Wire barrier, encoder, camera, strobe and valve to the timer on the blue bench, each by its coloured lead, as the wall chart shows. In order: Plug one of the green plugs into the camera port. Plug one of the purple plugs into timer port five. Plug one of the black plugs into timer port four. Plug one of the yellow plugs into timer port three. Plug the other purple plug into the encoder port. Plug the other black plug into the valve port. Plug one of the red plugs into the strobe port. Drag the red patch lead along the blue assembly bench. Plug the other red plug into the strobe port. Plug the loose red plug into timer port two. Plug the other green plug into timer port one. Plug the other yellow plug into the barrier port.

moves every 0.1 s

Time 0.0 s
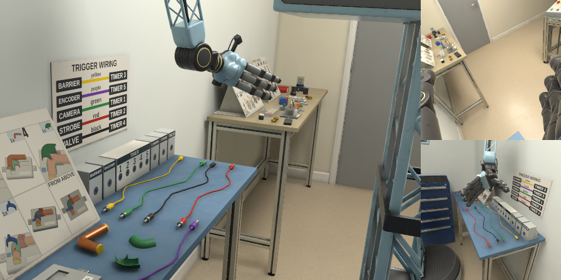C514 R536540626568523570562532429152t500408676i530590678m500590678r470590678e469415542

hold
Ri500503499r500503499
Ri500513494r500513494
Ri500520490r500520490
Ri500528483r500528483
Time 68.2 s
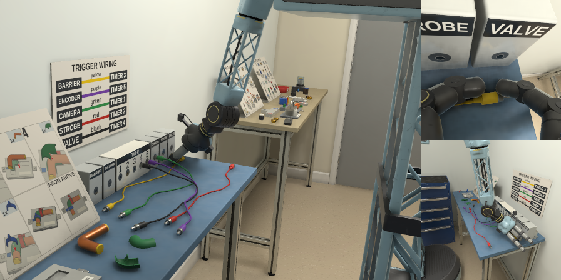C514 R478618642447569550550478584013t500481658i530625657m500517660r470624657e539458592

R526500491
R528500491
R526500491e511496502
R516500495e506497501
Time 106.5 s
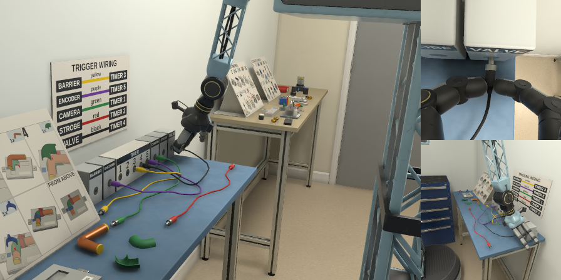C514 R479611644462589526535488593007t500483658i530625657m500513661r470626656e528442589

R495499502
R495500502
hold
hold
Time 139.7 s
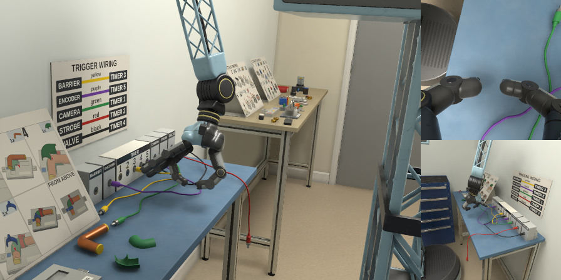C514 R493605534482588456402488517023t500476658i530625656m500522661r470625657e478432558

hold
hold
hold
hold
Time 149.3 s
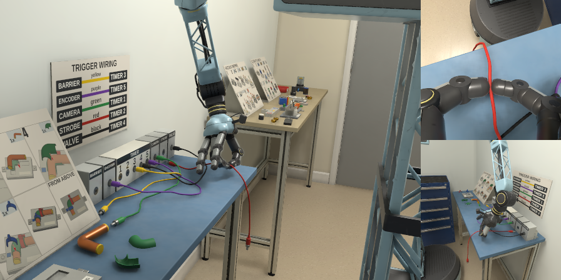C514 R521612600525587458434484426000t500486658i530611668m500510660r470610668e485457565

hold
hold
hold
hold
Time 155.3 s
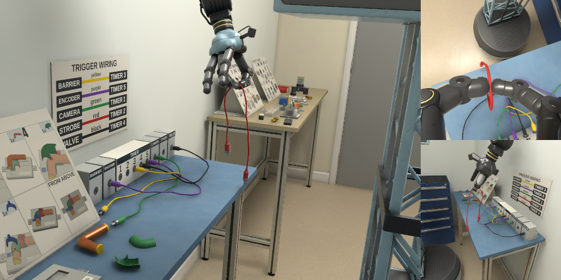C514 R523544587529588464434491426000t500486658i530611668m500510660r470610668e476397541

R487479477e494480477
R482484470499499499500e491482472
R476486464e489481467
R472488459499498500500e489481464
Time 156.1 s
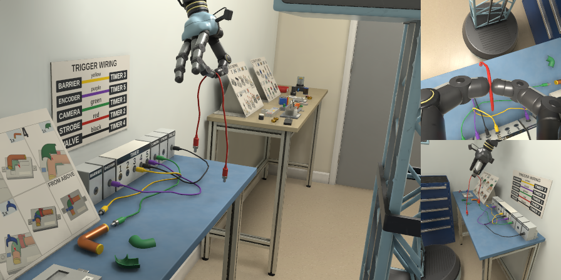C514 R503534556531588465436492423000t500486658i530611668m500510660r470610668e469381513

R475498460
R477499463
R478500465499500501500
R480501466
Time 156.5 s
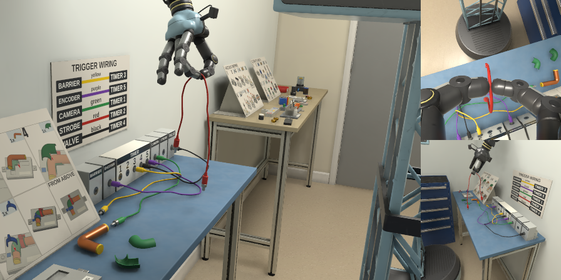C514 R494534541531588465436492423000t500486658i530611668m500510660r470610668e467378501

R481501467
R481502468
R482502469e498496481
R484503472e499496483
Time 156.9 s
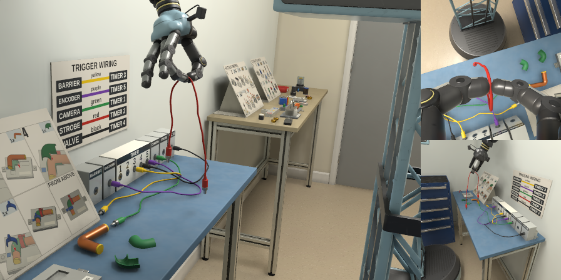C514 R486535528531588464436491423000t500486658i530611668m500510660r470610668e465376491

R485503474e499497484
R487503476e498499485
R487503478e498499486
R489504480e498500488
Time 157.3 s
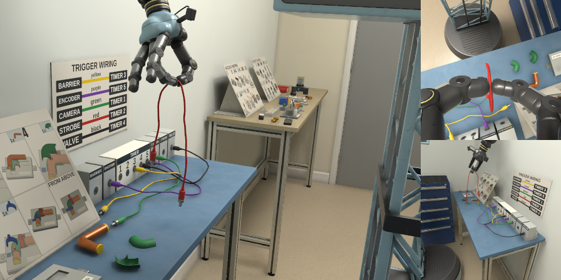C514 R481536518531588464436491423000t500486658i530611668m500510660r470610668e465375485

R490504482e498501489
R491503484e499500491
R493503486
R496502492
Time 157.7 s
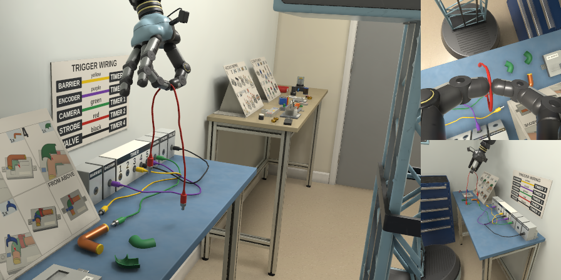C514 R478538512531588464436491423000t500486658i530611668m500510660r470610668e464376480

hold
hold
hold
hold
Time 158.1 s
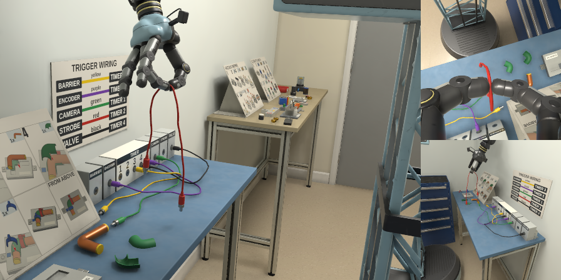C514 R477538512531588464436491423000t500486658i530611668m500510660r470610668e464376480

hold
hold
R501500500
hold
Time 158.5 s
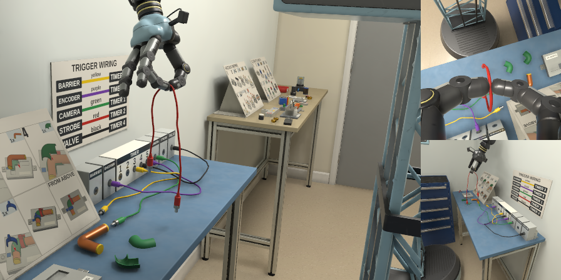C514 R478538512531588464436491423000t500486658i530611668m500510660r470610668e464376480

hold
hold
hold
hold
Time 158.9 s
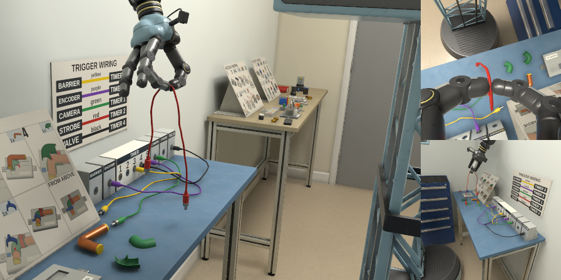C514 R478538512531588464436491423000t500486658i530611668m500510660r470610668e464376480

hold
hold
hold
hold
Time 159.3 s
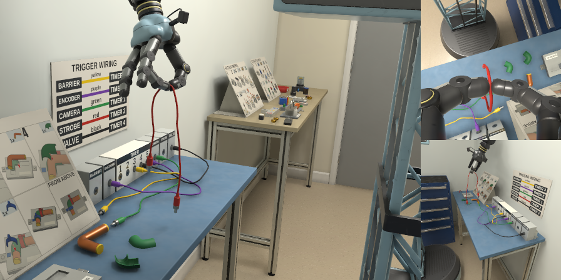C514 R478538512531588464436491423000t500486658i530611668m500510660r470610668e464376480

hold
hold
hold
hold
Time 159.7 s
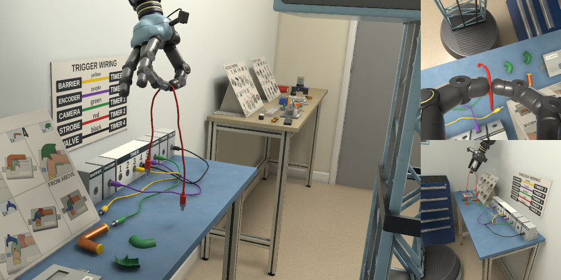C514 R478538512531588464436491423000t500486658i530611668m500510660r470610668e464376480

hold
hold
hold
hold
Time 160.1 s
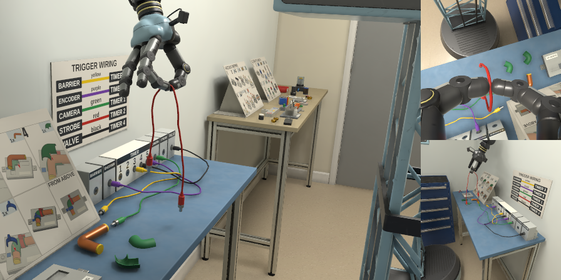C514 R478538512531588464436491423000t500486658i530611668m500510660r470610668e464376480

hold
hold
hold
hold
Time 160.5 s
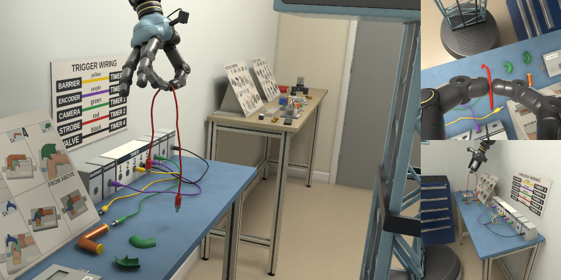C514 R478538512531588464436491423000t500486658i530611668m500510660r470610668e464376480

hold
hold
hold
hold
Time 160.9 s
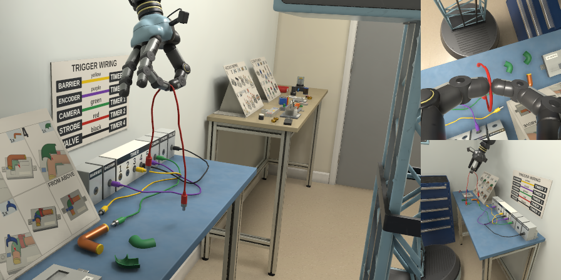C514 R478538512531588464436491423000t500486658i530611668m500510660r470610668e464376480

hold
hold
hold
hold
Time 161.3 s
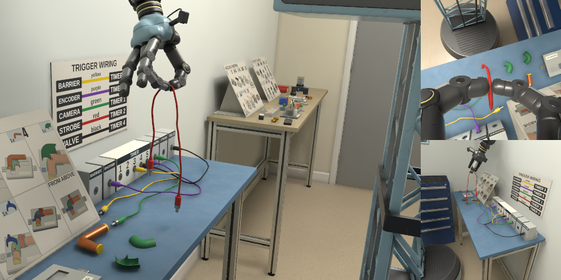C514 R478538512531588464436491423000t500486658i530611668m500510660r470610668e464376480

hold
hold
hold
hold
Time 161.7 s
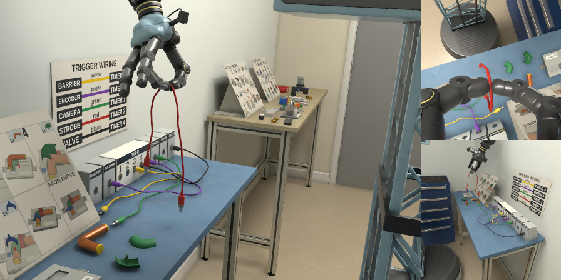C514 R478538512531588464436491423000t500486658i530611668m500510660r470610668e464376480

hold
R498500493
R495500486500499500500
R493500480
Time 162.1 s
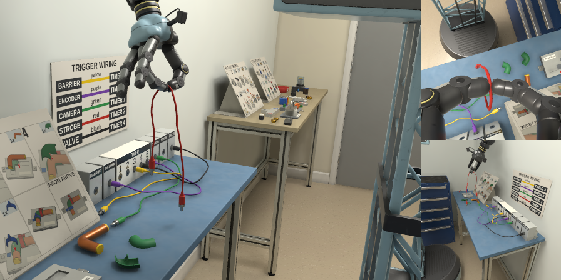C514 R476538508531588464437491423000t500486658i530611668m500510660r470610668e464376478

R493501479
R493502479500499500500
R493504480
R493505481500498500500
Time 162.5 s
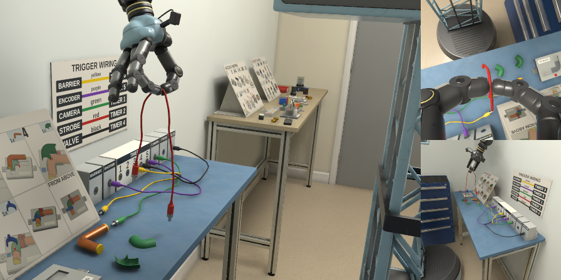C514 R474539500532588465438491422000t500486658i530611668m500510660r470610668e464375472

R494507482
R494514485500498500500
R496522489500498500500e490516501
R498528496499498500500
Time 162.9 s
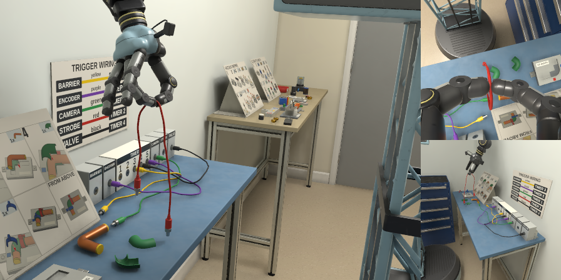C514 R472546494533588466440492420000t500486658i530611668m500510660r470610668e461379469

R501530503499498501500
R504532511500498501500
R506533516
R508532521500499500500
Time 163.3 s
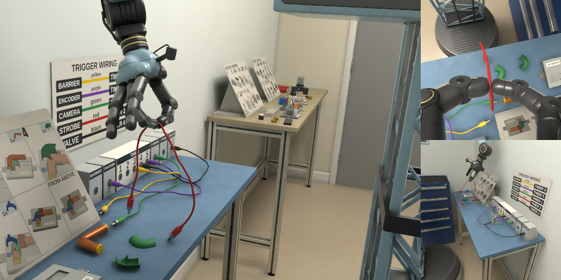C514 R473559499534588466442491419000t500486658i530611668m500510660r470610668e455390475

R509531525500498500500
R509530526
R509528526501499501500
R510526527501499501500e495524529
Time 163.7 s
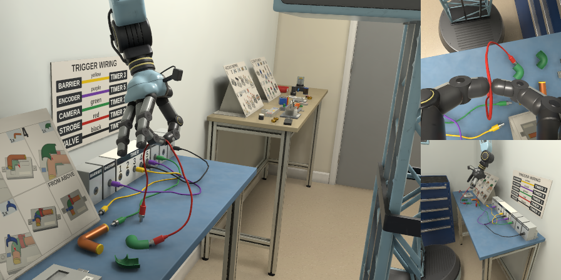C514 R477571509535588467444491418000t500486658i530611668m500510660r470610668e450403484

R511525530
R512524533500499500500
R512523534500498500500
R513522533
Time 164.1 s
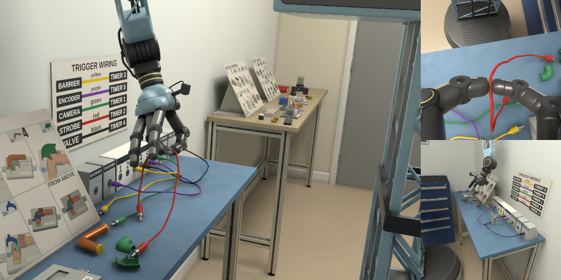C514 R481581522536587467446491417000t500486658i530611668m500510660r470610668e448413496

R513522533501499501500
R512523532501499501500e502523528
R511523531e503524528
R510523529e504524527
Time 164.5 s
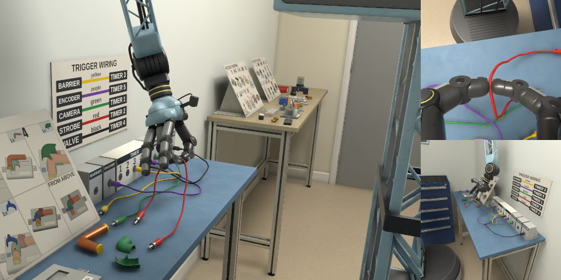C514 R486590535535588468446491416000t500486658i530611668m500510660r470610668e449424507

R510522528501499500500
R510522526
R510521525
R509520524500499501500
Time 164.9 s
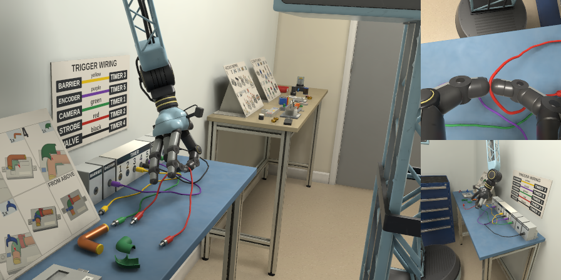C514 R490599546536588468447491416000t500486658i530611668m500510660r470610668e450434516

R508519524
R508519521
R507518519501500500500e506517515
R506517517
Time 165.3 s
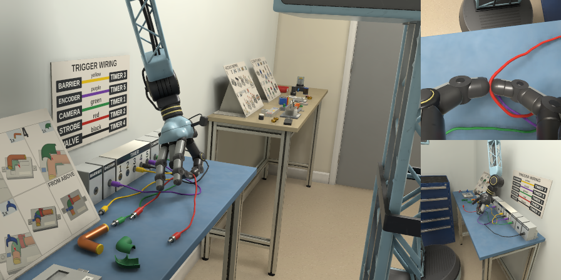C514 R493607554536588468448491415000t500486658i530611668m500510660r470610668e453442523

R505516516
R505515514
R504513511
R504511509
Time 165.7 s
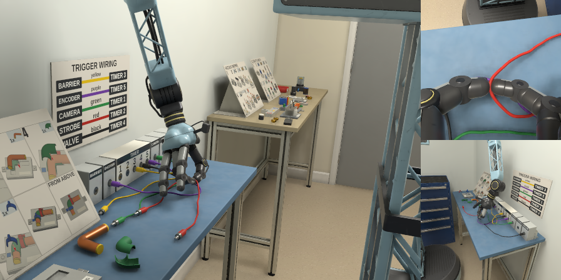C514 R495612559536588468448491415000t500486658i530611668m500510660r470610668e455449527

R503510508
R502506505
hold
hold
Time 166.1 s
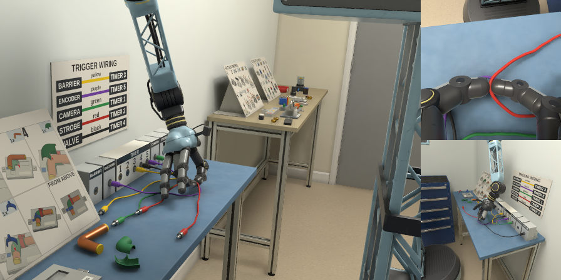C514 R496615561536588469448491415000t500486658i530611668m500510660r470610668e456452529

R500500500
hold
hold
Rt500501499i500502499m500498499r500503499
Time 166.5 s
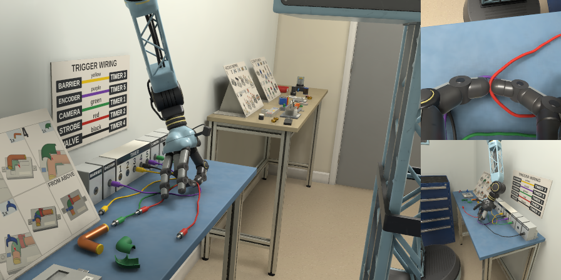C514 R495615561536588469448491415000t500486658i530611668m500510660r470610668e456452529

R500499500t500496499i500508494m500504499r500508495
Rt500491500i500512490m500510500r500511492
Rt500490500i500511491m500511500r500511491
hold
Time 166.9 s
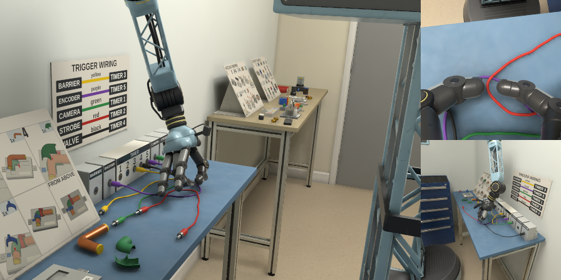C514 R495614561536588469448491415018t500478658i530623658m500519660r470622659e455452529

Rt500496500
Ri500501499
hold
R500499500
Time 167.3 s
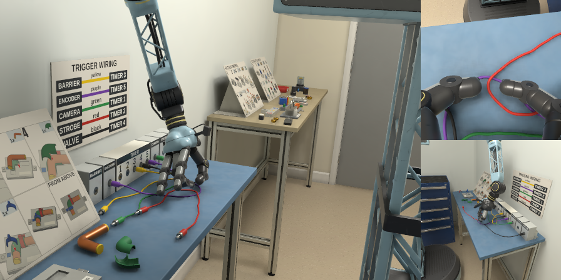C514 R495614561536588469448491415023t500476658i530624657m500522660r470625657e455452529

R500498500
R500490500
R500481499
R500475491500506500500e500475500
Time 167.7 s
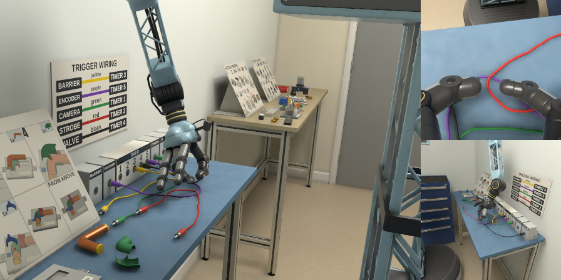C514 R495609561536588469447491415023t500476658i530624657m500522660r470625657e455448528

R500476479500515500500e503470504
R501482469499523500500
R501490464499526500500
R501496461499527501500
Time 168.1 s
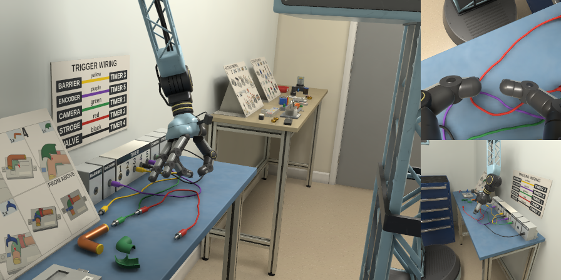C514 R495603548524588460424491436023t500476658i530624657m500522660r470625657e457438530

R500500460499527501500
R500502461499527501500e515489523
R501503461498528501500
R500503461499528501500
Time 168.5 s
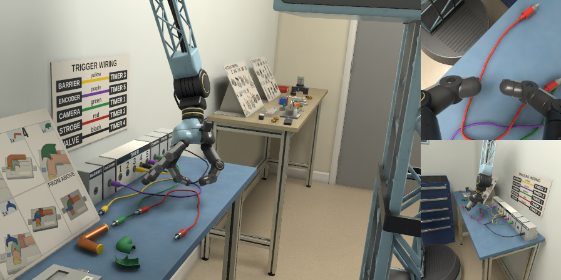C514 R495604532506588453405490469023t500476658i530624657m500522660r470625657e462434538

R501503460499527501500
R500504460500527502500
R501505460500527502500
R500507462500527502500
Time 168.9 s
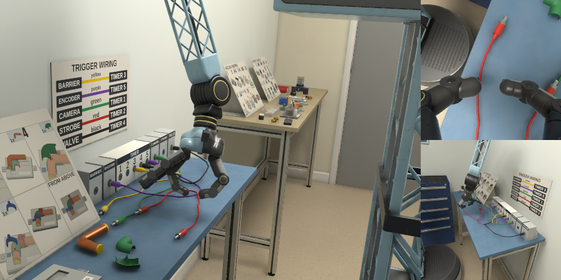C514 R495606516487588454401489507023t500476658i530624657m500522660r470625657e470433550

R499509464499525501500
R498513472500520501500
R498516482500514501500
R498513491500508501500
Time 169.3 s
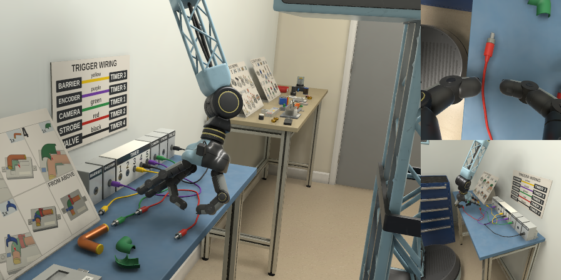C514 R493611506475588459406488532023t500476658i530624657m500522660r470625657e473441554

hold
hold
hold
hold
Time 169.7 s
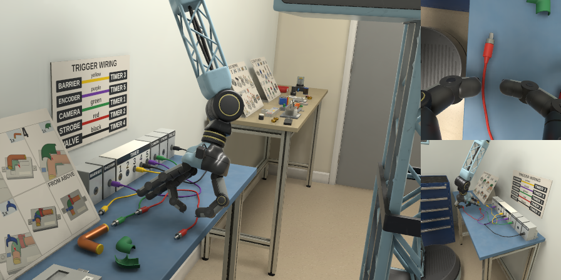C514 R493612506474588459406488533023t500476658i530624657m500522660r470625657e473443554

R498506486500508500500
R496512474500514500500
R496514474500512500500
R495512485
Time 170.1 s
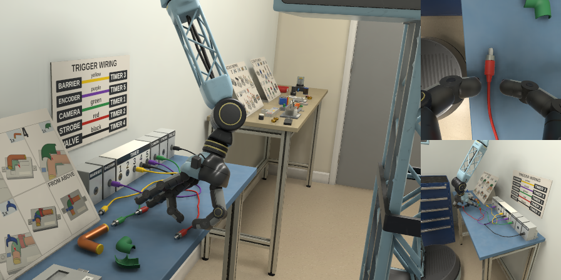C514 R492616498469588463412488546023t500476658i530624657m500522660r470625657e471450552

R496511492
R497510494
R497507495
R498504497
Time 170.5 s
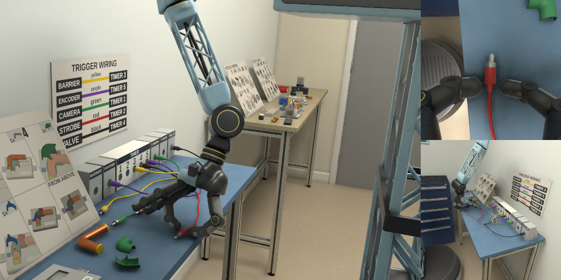C514 R491620496469588463412488546022t500476657i530624657m500522660r470625657e470454550

R499503499
hold
Rt500499502
hold
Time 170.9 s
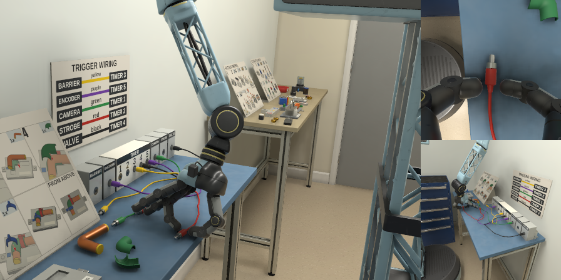C514 R491620496469588463412488546022t500477656i530624657m500522660r470625657e470455550

hold
Rt500502502m500497500
Rt500504502m500495500
Rt500504501m500495500
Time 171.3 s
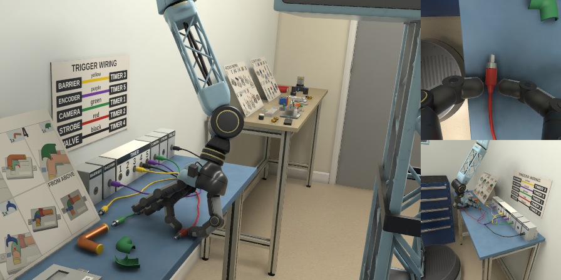C514 R491620496469588463412489546016t500480657i530624657m500518660r470625657e470455550

Rt500503501m500495500
Rt500502501m500495500
Rt500502501m500495500
Rt500502501m500495500
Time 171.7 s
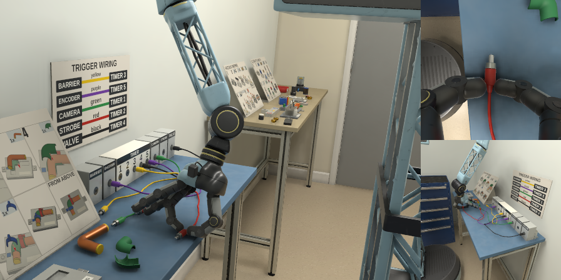C514 R491620496469588463412488546009t500482657i530624657m500514661r470625657e470455550

Rt500499501i500499501m500498499r500499501
Rt500500499i500495505m500496497r500494505
Ri500493506r500493506
R500500500t500502500i500493506m500495498r500492506
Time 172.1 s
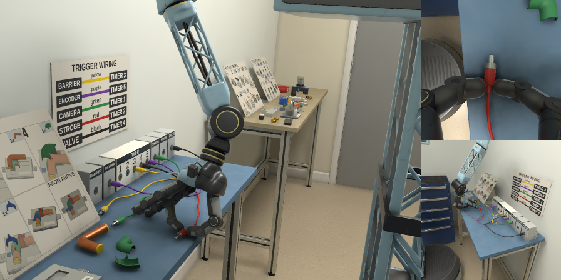C514 R490620496469588463412488546008t500481656i530619662m500513660r470619662e470455550

R500497500i500492506r500492506
R500493500i500492506m500496499r500492506
R500490500i500493505m500498499r500492505
R500487500r500494504e497488497
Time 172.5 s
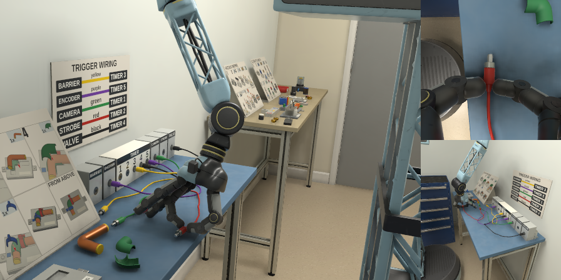C514 R490617496469588463412488546008t500481658i530611668m500512660r470609669e470453550

R500485500i500499501r500498501
R501486500
R500492501
R501497500i500503498r500502499
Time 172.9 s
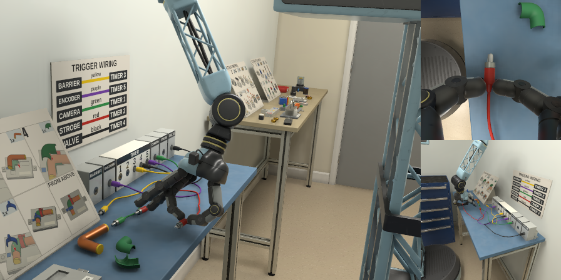C514 R491613496469588463412488546008t500482658i530611668m500512660r470609669e469448549

hold
Ri500504497m500497499
R500499500t500503499i500503497m500496499r500501499
R499490505500502500500t500506497i500502498m500492496r500499500
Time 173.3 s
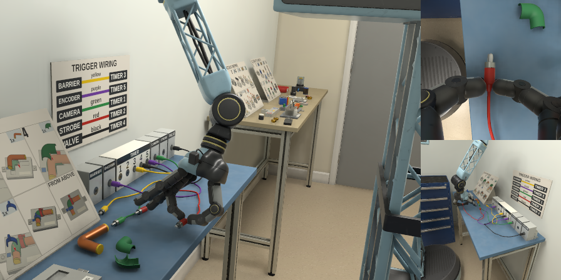C514 R491612496469588463412488546007t500482658i530613667m500512661r470610668e469448550

R498479510500505500500t500509495i500500499m500488493r500496503
R498470515500507500500i500499500m500487493r500492505
R499467517500507500500t500510495i500499501m500485492r500492505
R499468523500509500500t500510494r500494504
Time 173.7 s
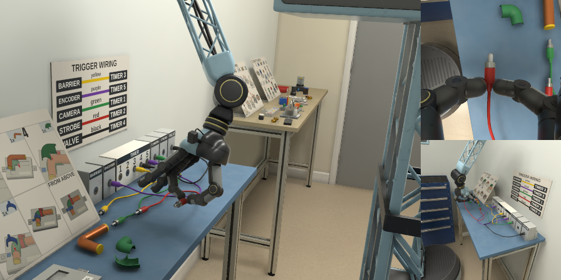C514 R490600502466588467417488554007t500482658i530607671m500512661r470603673e473436553

R500471529500511500500i500502499r500495503
R503477538500513500500t500511493m500483490e528471521
R505483544500515500500t500510494i500499500m500485491r500498501
R507489548500516500500r500499500
